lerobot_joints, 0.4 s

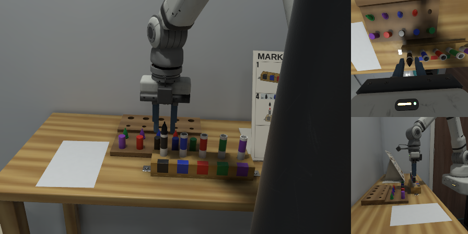R joints -25 22 111 0 47 28, 493 202 118, -1 0 -100, -6 -100 0, 28. Torso joints 417. Base. Camera -177 219 463, 90 -6 -43, -4 -100 4
{"j1.pos": -24.9, "j2.pos": 21.6, "j3.pos": 111.4, "j4.pos": 0.3, "j5.pos": 47.3, "j6.pos": 28.1, "grip.pos": 25, "t1.pos": 417.3, "forward.pos": 0.0, "left.pos": 0.0, "turn_left.pos": 0.0}

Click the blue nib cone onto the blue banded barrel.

{"j1.pos": -24.0, "j2.pos": 22.3, "j3.pos": 105.7, "j4.pos": 0.3, "j5.pos": 52.3, "j6.pos": 27.2, "grip.pos": 28, "t1.pos": 417.2, "forward.pos": 0.0, "left.pos": 0.0, "turn_left.pos": 0.0}
